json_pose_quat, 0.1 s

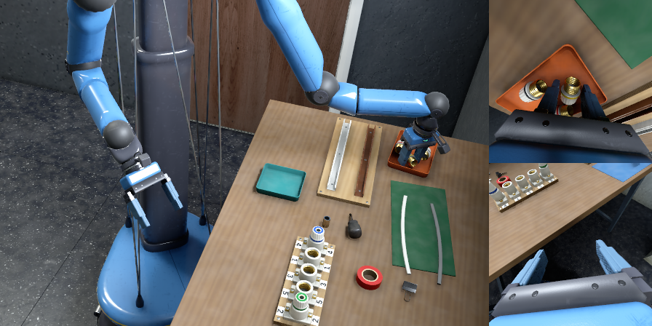R 362 -142 880, 71 28 -65, 40 -92 3, 94. L 294 658 822, -16 1 -99, -2 -100 -1, 42. Base. Camera 1441 -435 1959, -70 33 -63, 37 93 8
{"right": {"position": [0.362, -0.142, 0.880], "rotation": [0.071, -0.887, -0.191, -0.414], "gripper": 0.094}, "left": {"position": [0.294, 0.658, 0.822], "rotation": [0.003, -0.997, 0.012, 0.078], "gripper": 0.042}, "base": [0.000, 0.000, 0.000]}

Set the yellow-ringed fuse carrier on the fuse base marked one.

{"left": {"position": [0.293, 0.659, 0.821], "rotation": [0.006, -0.999, 0.012, -0.037]}}
